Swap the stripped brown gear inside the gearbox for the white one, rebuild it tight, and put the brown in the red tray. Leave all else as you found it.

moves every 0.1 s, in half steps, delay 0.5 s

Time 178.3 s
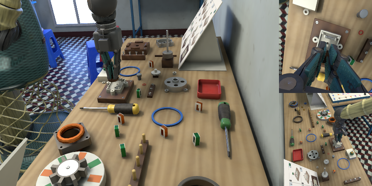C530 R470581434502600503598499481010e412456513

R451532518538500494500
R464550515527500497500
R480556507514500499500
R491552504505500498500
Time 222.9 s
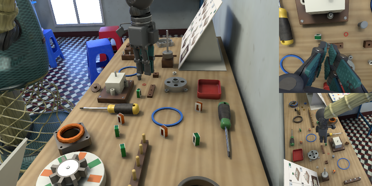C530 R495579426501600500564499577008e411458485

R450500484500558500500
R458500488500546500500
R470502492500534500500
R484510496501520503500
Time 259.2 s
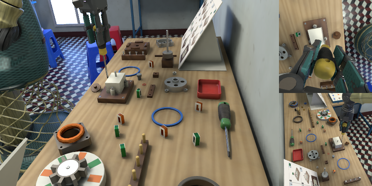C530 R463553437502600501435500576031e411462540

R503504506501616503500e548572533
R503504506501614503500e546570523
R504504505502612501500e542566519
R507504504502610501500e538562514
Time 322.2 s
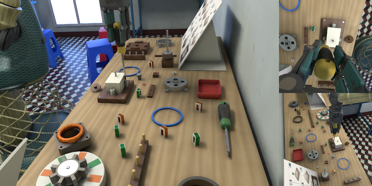C530 R480551434500600502402500521031e405452516

R497512501499556502500e531524535
R496506503499594502500e548540558
R497506505499612502500e554552571
R496506507499616502500e556558572
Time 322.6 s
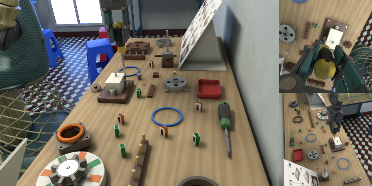C530 R480551434501600502401500516031e405452516

R497506505499616502500e554560567
R499506506499616502500
R501506507500616504500e550564555
R501506507500616504500e551570553
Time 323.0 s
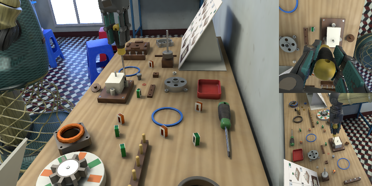C530 R479553434502600502420500561031e412458525

R502506508501616503500e547568547
R503506506499616502500
R503504506501614503500e542564532
R504504505502612501500
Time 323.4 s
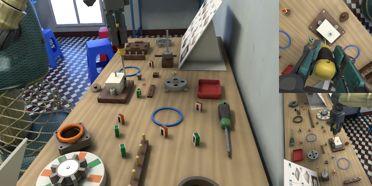C530 R479553435503600502494498600031e422470538

R507504504502612501500e538562523
R505504503500610500500e538564519
R506504501500610500500
R507504499500610500500e529554509
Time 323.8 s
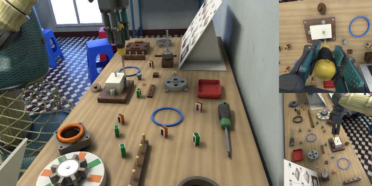C530 R479553436503600500571498570031e431483546

R505504498500610500500e531556506
R506504497500610500500e528554504
R505504496498610499500e527552501
R503504495498610499500
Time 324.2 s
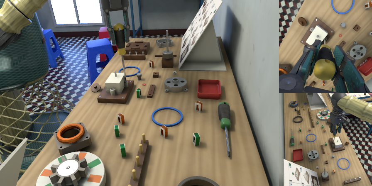C530 R480553437502600499600498496031e438495550

R501504494498610499500e524546495
R500504496498610499500e523550496
R500500496499586502500
R501492498499538502500
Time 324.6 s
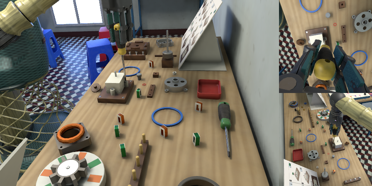C530 R481553436500600499565499424031e444506550

R499486502498484499500e496492503
R498486503498432499500e487476507
R499494506498402499500e481464510
R499498506500392500500
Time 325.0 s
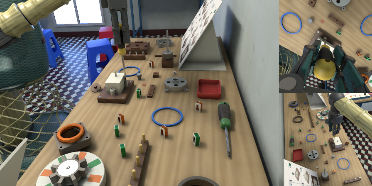C530 R482553435500600500491500400031e448514549

R497498505500392500500e477454504
R495498504500390500500
R496500503498390499500e475454500
R496498503498390499500
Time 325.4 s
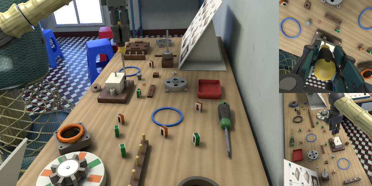C530 R482552435500600499515499401031e446510550

R494498503499392502500e472452493
R495496502500392500500e472452489
R496498500500390500500
R494498499498390499500e467444482
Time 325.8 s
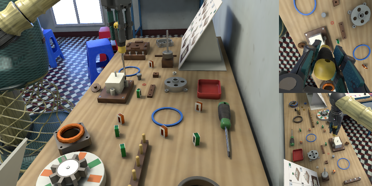C530 R481552436501600499582498443031e440499550

R494498499498390499500
R497498498500390500500e464446473
R496498495500388500500e466446467
R497500494500386500500
